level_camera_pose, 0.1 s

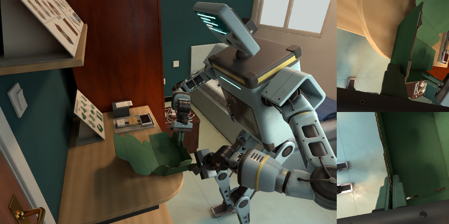R 40 719 924, -13 89 -44, -92 -28 -28, 3. L 82 673 687, -50 71 49, -22 -65 72, 0. Base. Camera 1517, -1 49 87, 100 3 0
R510680481487589456408472472003 L521668422450571549478435572000 B500500500

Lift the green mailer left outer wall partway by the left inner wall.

R510680481487589457408473472000 L528669421456575549482439577000
